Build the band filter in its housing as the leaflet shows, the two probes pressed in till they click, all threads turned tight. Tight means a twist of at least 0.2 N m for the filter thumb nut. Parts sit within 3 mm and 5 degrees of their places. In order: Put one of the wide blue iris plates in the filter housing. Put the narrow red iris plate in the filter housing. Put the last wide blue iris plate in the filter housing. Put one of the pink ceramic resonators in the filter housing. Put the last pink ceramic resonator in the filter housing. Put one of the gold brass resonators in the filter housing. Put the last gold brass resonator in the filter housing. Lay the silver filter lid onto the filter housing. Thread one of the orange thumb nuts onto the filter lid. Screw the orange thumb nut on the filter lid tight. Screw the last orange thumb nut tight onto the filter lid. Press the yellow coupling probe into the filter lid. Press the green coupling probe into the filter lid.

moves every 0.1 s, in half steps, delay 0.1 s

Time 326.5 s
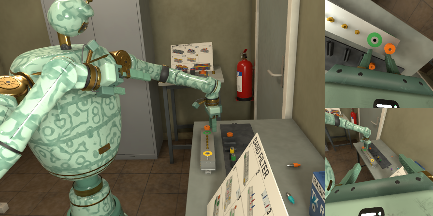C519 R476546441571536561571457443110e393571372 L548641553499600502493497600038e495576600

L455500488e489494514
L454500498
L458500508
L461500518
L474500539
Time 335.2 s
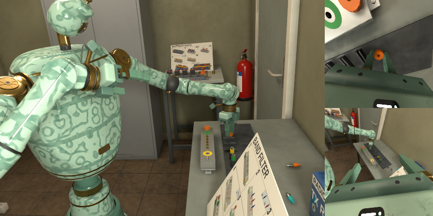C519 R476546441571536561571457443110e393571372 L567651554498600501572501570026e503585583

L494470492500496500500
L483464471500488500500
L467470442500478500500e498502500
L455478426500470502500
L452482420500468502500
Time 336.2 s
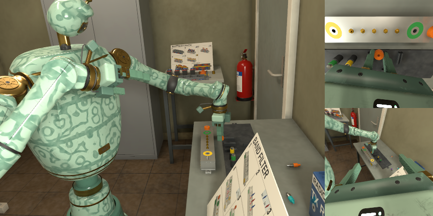C519 R476546441571536561571457443110e393571372 L548639521499600501533499595026e506586578

L456484418500466500500e514514457
L456484420500466500500e514514453
L454484420500466500500e516508449
L456484420500468500500e517502447
L458486422500468500500e515502445
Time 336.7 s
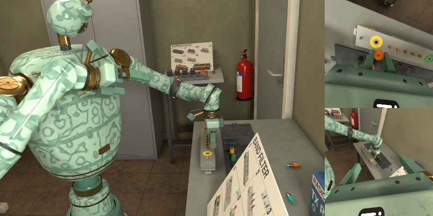C519 R476546441571536561571457443110e393571372 L536635498500600502502498600026e510588564

L465496438500474502500
L480514465500484502500
L491520484498492500500
hold
hold
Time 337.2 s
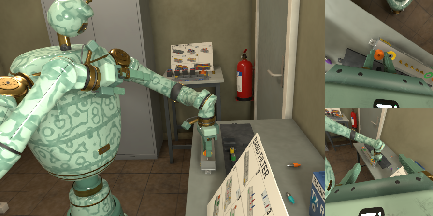C519 R476546441571536561571457443110e393571372 L531637489499600502488498599026e510590557

hold
hold
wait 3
L498508500
L498518500
L500520502
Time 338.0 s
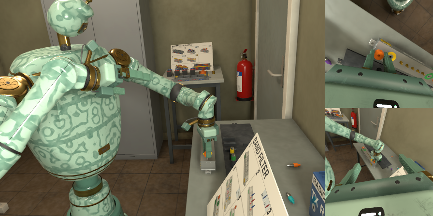C519 R476546441571536561571457443110e393571372 L531638489500600502488498599026e510591557

L500516502500508500500
L500508500500546500500
L500504502500586500500e492510496
L500504502500604500500
L500504502500600500500
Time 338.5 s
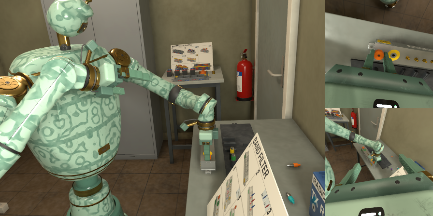C519 R476546441571536561571457443110e393571372 L531641489499600501531499595026e508593556

L500504502500564500500
L500504500500524500500
hold
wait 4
L500502502500500500513
L498500500
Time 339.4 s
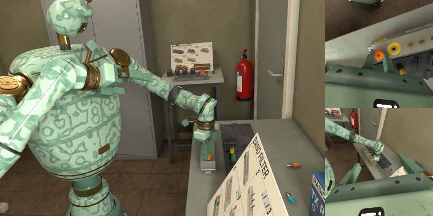C519 R476546441571536561571457443110e393571372 L531641489499600502564499577026e508594556

L496498496
L494498490
L503498480
L515500475
L509500470e498508466
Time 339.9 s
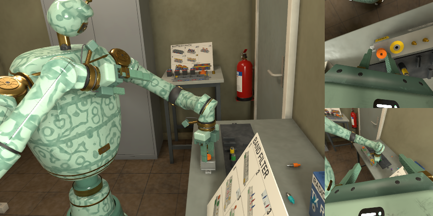C519 R476546441571536561571457443110e393571372 L532641486499600502564499577039e508593554

L494500464e496510468
L476500465498500500500
L461500474
L460500496
L461500516
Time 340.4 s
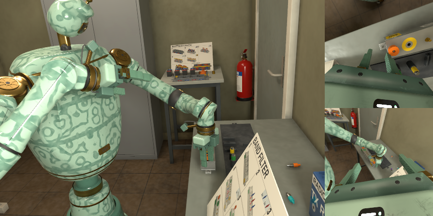C519 R476546440571536561571457443110e393571372 L528641479500600501565499576038e508595547

L467500529
L473500531
L486500535
L504500538
L520500535
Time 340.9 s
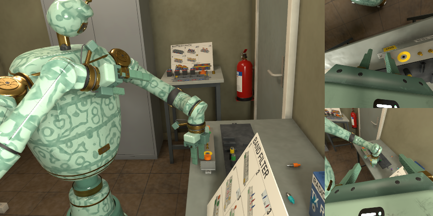C519 R476546441571536561571457443110e393571372 L522641485500600501565500576038e507595555

L529500525
L536500510
L537500490e501502480
L533500478e502504468
L525498473e504502466
